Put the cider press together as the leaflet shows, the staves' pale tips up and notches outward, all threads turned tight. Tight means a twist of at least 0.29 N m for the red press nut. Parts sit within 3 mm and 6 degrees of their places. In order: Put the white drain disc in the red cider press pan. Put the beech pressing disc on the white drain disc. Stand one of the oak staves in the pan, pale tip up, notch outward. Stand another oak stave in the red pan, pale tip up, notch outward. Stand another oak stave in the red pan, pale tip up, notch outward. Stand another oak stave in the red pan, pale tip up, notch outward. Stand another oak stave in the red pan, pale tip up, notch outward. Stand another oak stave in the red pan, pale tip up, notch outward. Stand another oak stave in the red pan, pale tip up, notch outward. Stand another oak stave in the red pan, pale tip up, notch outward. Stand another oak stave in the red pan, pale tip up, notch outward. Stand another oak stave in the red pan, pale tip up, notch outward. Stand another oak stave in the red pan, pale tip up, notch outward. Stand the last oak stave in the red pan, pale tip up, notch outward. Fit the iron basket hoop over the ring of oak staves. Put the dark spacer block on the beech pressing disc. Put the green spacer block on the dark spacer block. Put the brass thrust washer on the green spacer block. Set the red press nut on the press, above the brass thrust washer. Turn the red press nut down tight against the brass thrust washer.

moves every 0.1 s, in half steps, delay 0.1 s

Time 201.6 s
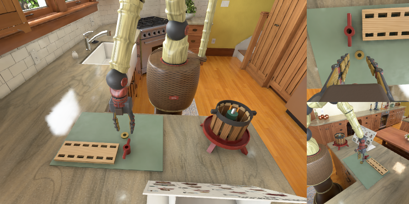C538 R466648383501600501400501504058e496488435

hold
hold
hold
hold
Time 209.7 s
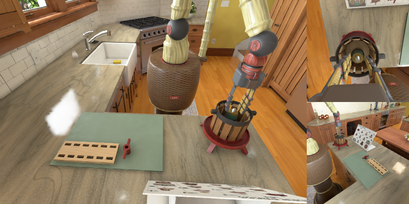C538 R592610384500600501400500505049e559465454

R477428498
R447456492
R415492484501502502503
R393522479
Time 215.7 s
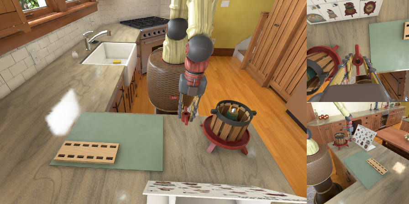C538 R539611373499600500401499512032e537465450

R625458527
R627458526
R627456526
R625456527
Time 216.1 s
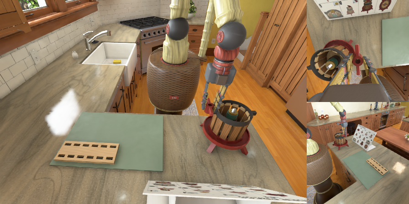C538 R563603378499600500401499512032e546461457

R624460528
R613476524
R593500519
R563524513
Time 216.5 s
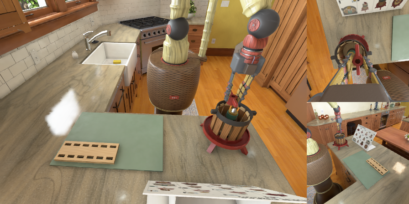C538 R586596382499600500401499512032e553459462

R532538508
R513534503
R504520505
hold
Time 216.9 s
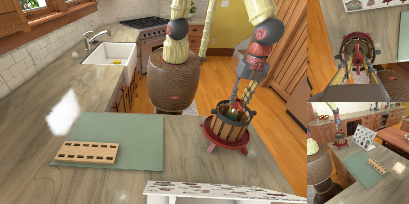C538 R592603383500600501401500512032e557462458

hold
hold
hold
hold
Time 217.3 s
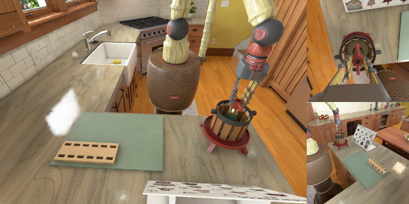C538 R592603384500600500401500511032e557462458

R503504503
R504510505
R504512505
R504510505
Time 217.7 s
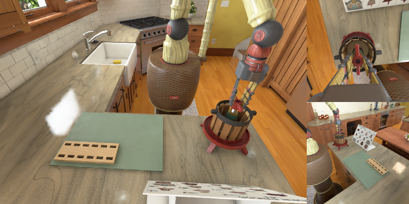C538 R592604384500600500401500511032e558462458

R503508503
R503508503
R503506503
R504506505
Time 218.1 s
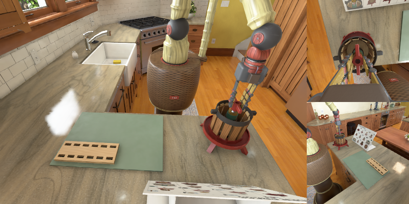C538 R592606384500600500401500511032e558463457

R504508505
R503508503
R501500504
hold
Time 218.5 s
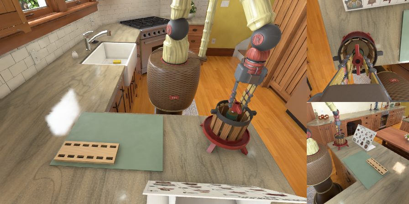C538 R592606384500600500401500511032e558463456

hold
hold
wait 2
R503500503500504500500
R503500503500518500500
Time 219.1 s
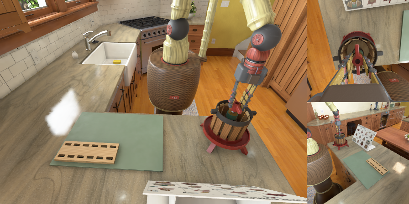C538 R592606384500600500401500512032e558463456

R503500503500536500500
R503500503500560500500
R503500503500580500500
R501500504500596500500
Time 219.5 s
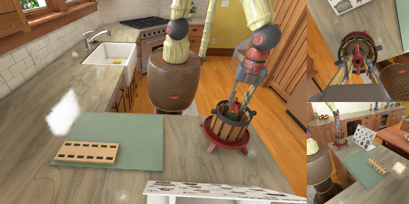C538 R592607384500600501409500542032e558463456

R501500504498604501500
R501500504498610501500
R501500504501610502500
R501500504500602500500
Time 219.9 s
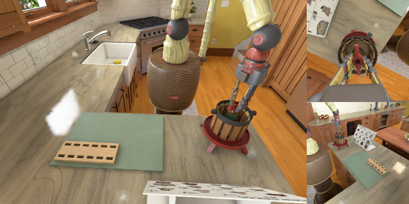C538 R592607384500600500461500592032e558463456

R499502506501588502538
R499500506501556502500
hold
hold
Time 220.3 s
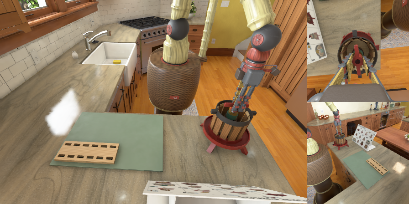C538 R592607383500600500511500599033e558463456

hold
R505502503
hold
hold
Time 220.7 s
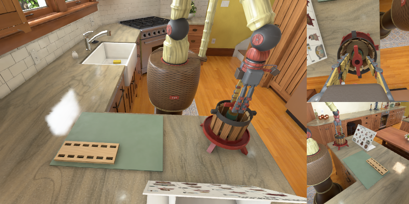C538 R592607384500600501511499599061e558463456

hold
hold
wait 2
R510490500484500503500
R520480496468500505500
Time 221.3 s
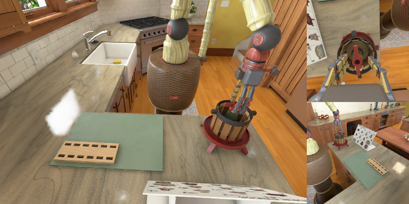C538 R592607384500600500511500599070e558463456

R532476495460500504500
R539482491460500504500
R541488472464500503500
R538492451470500504500
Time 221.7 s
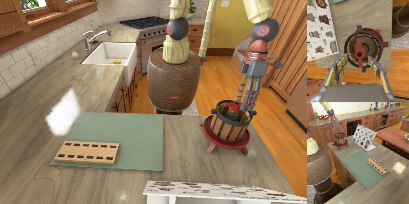C538 R598602381497596474511527596070e559461466

R511498431481498502500
R483502426493494501500
R449502438497488500500
R429502467497486500500
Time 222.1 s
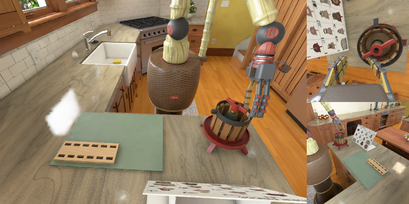C538 R598602367496593464508536593071e561464462

R422500512497486500500
R432500550498486501500
R465502580498484501500
R499504591498484501500
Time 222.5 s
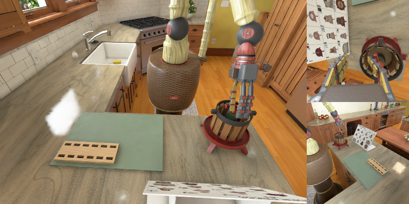C538 R583602370501593463498537593070e553461465

R541504582501486502500
R569504562501486502500
R590506525501486502500
R592506489503486500500
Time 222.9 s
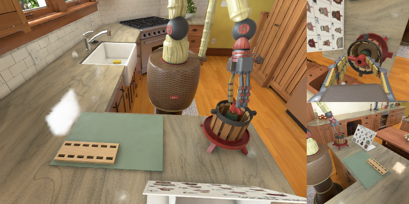C538 R591602384504592462488538592069e551459475

R577504452503486500500
R547504431502486499500
R504504422500484497500
R467502428499484498500
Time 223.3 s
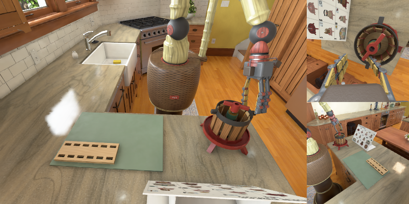C538 R604602373507593464479536591071e559462466

R437502458499486498500
R425502494499486498500
R428500535497486500500
R446502567497484503500
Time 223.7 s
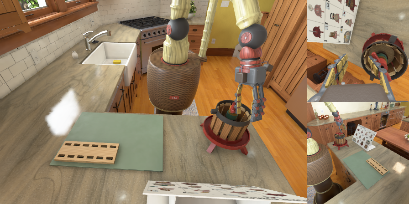C538 R591603366513593466470537588070e555461460

R484502588500484503500
R521504592501486502500
R561504574501486502500
R585504547501484502500
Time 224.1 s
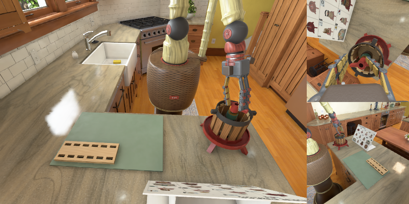C538 R588603382517593466461538584069e550457470

R595502505501484502500
R586502469501486502500
R558502438500486500500
R526502422500486500500
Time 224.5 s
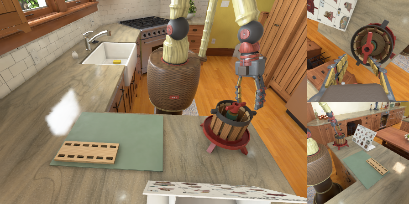C538 R605603381519593469451536579071e556458467

R484500423499486498500
R450500442499486498500
R427500480499486498500
R421500518497486500500
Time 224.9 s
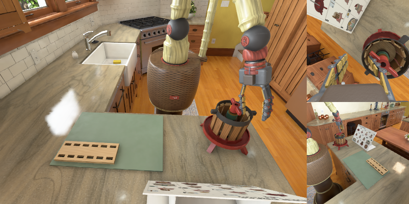C538 R600603366523593471444536574070e556462458

R436502555498484501500
R465502580498484501500
R506502590498484501500
R540502584500486503500
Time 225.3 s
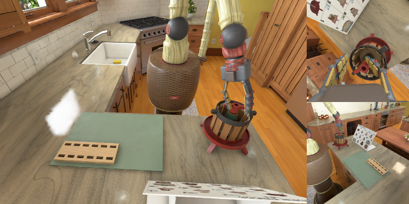C538 R588604378526593473436538567069e548460466

R572502557501486502500
R588502526503484500500
R588504485503484500500
R572504452502486499500
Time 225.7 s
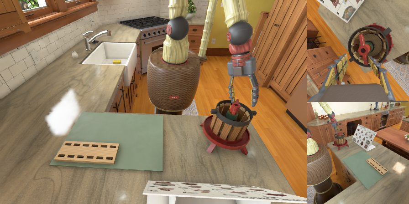C538 R602604387528593476429537560070e551459470

R539502427500486500500
R500500420499486498500
R460500432
R432498455
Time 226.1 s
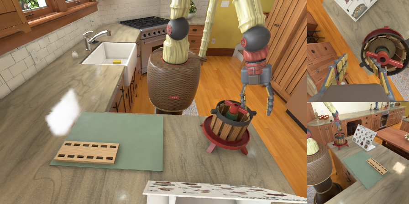C538 R607604372530593479424536553070e556463460

R418500497
R423500532498500501500
R447504564
R475502574
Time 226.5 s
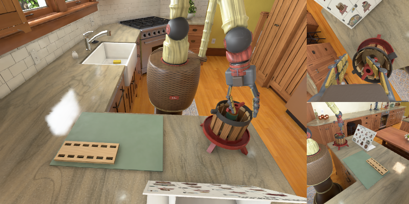C538 R591604372531593479424537553069e549463461

R503504570
R520502553
R525504537
R522502524
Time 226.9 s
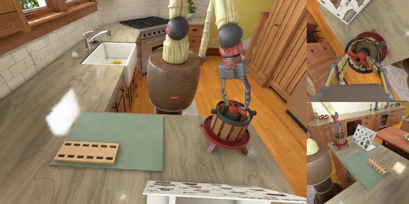C538 R591604385530593478424537553070e547461470

hold
R508500506
hold
hold
hold
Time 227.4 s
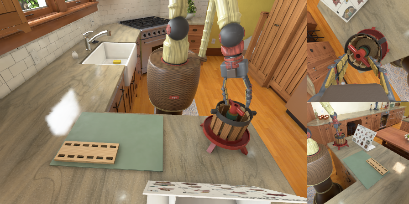C538 R593604386530593479424537553070e547460471

hold
R505498503
hold
hold
hold
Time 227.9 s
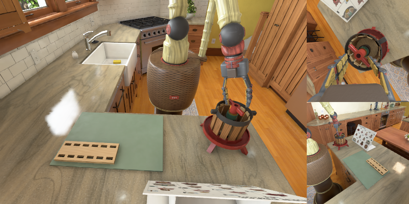C538 R593604386530593479424537553070e547460471

R507500505
R511500507
R513502507
R515502509
R515502509
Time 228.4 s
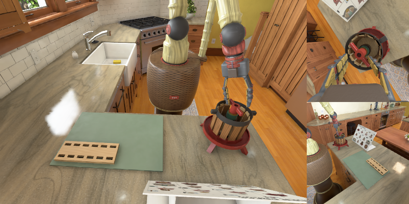C538 R594604387530593479424537553070e548460471

R515500509
R513500507
R513500507
R515500506
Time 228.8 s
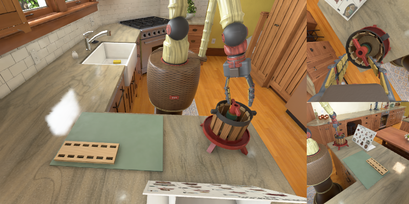C538 R596604388530593479424537553071e549460471

R515502506
R517502505
R517500505
R518500503
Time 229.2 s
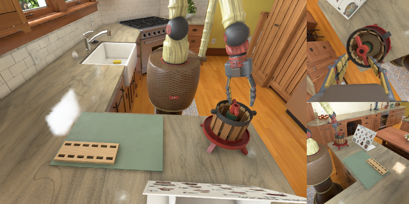C538 R598604388530593479423536553071e550460471

R520500502
R521500501
R521500501
R501500504499500498500
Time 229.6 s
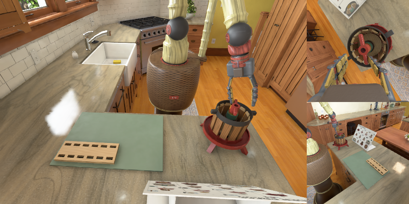C538 R600604388529593479423536553072e551460470

R498500507
hold
hold
hold
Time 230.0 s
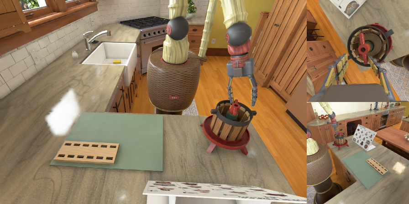C538 R600604389530593479423536552070e550460470

hold
R493494504502500499500
R484484503
R487466503
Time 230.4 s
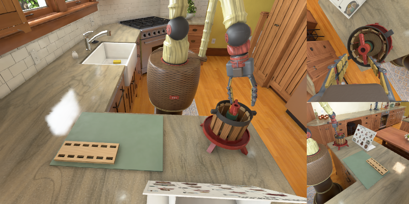C538 R599604389530593479423537552070e550460471

R497450505
R499430511502500506500
R495420519507500512540
R485422538512500518540
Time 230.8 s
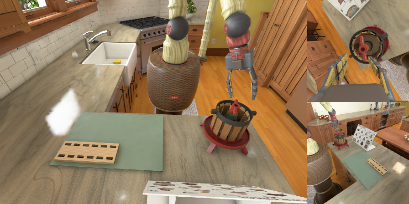C538 R596594389530593480423536553070e546456477

R474434557517500525540
R466448572518502529540
R464456576518502529540
R462462577519500526540
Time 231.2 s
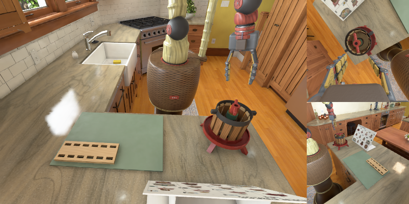C538 R591580399516598489419519556078e542450488

R463468574516500523540
R472476561513500516537
R483484545
R493492523
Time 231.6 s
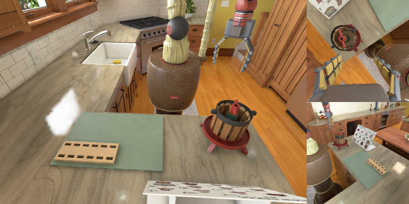C538 R583573413501600498418502557112e538448496

R500498510
hold
hold
hold
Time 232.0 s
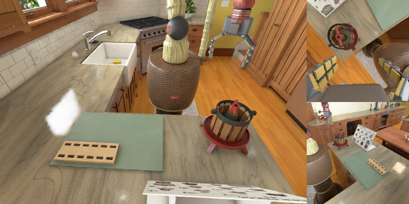C538 R582572415501600500418501557132e537448498

hold
R504502507
hold
hold
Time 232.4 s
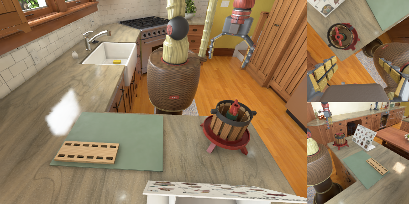C538 R582572415501600500418500557132e537448498

hold
hold
hold
hold
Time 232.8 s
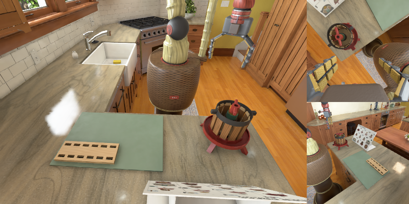C538 R582572415501600500418500557132e537448498

hold
hold
hold
hold
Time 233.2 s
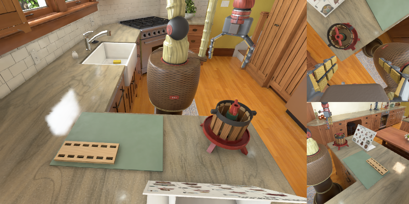C538 R582572415501600500418500557132e537448498

done
